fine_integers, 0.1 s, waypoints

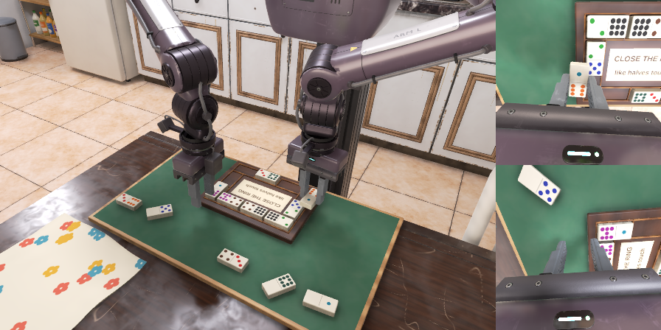R 468 -82 829, 0 0 -100, -100 -1 0, 37. L 347 118 830, 0 0 -100, -9 -100 0, 27. Base. Camera 947 323 1354, -69 -42 -58, -52 85 0
46780,-8156,82917,-22336,22073,-19,3697,34666,11824,83031,-31343,1422,53,2695,0,0,0

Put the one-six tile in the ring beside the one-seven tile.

48590,-13554,82871,-22060,22304,-87,3697,34602,5672,83010,-31396,1956,49,0,-30,-36,0
